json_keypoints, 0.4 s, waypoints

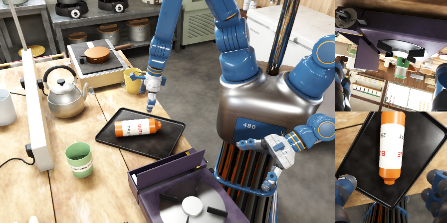R 236 -438 181, 12 -20 -97, -87 -50 0, 90, tips 0 -58 116, 15 56 118, -16 55 117. L 424 -1 171, 42 -71 -57, 71 65 -28, 115, tips 0 72 115, 15 -71 117, -15 -71 117. Camera 1059 -55 819, -74 -27 -61, -35 94 1
{"right": {"points": [221.5, -413.1, 297.4, 283.5, -410.1, 180.9, 187.9, -465.1, 180.8], "thumb": [0.0, -57.6, 116.3], "index": [15.3, 55.8, 117.6], "middle": [-15.5, 54.9, 117.3]}, "left": {"points": [374.2, 84.0, 239.7, 471.8, 42.8, 151.9, 376.2, -44.2, 189.7], "thumb": [0.0, 72.0, 115.5], "index": [15.2, -70.6, 117.3], "middle": [-15.2, -70.6, 117.3]}}

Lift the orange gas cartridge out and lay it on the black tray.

{"right": {"points": [221.3, -413.3, 304.9, 282.9, -410.1, 188.1, 187.0, -465.3, 188.4], "thumb": [0.0, -57.5, 116.4], "index": [15.6, 56.1, 117.7], "middle": [-15.5, 55.2, 117.3]}, "left": {"points": [374.0, 83.8, 239.9, 471.6, 42.7, 152.0, 376.1, -44.3, 189.7], "thumb": [0.0, 72.0, 115.6], "index": [15.2, -70.7, 117.3], "middle": [-15.2, -70.7, 117.3]}}
